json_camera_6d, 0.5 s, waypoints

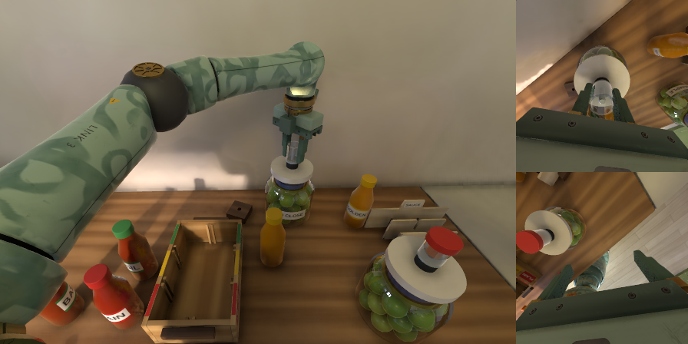R 365 140 223, 0 80 60, 88 29 -38, 110. L 91 -45 579, 1 80 61, 70 43 -57, 35. Base. Head 29 37. Camera 525, 0 -80 -60
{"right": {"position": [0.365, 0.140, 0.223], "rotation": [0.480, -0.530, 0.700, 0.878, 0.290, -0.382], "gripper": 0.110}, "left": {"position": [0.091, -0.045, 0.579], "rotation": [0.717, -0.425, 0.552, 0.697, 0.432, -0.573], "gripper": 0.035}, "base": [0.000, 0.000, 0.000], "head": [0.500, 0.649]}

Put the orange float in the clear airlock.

{"right": {"position": [0.365, 0.140, 0.223], "rotation": [0.479, -0.530, 0.699, 0.878, 0.290, -0.382], "gripper": 0.110}, "left": {"position": [0.091, -0.045, 0.579], "rotation": [0.717, -0.423, 0.554, 0.697, 0.431, -0.573], "gripper": 0.058}, "base": [0.000, 0.000, 0.000], "head": [0.495, 0.651]}
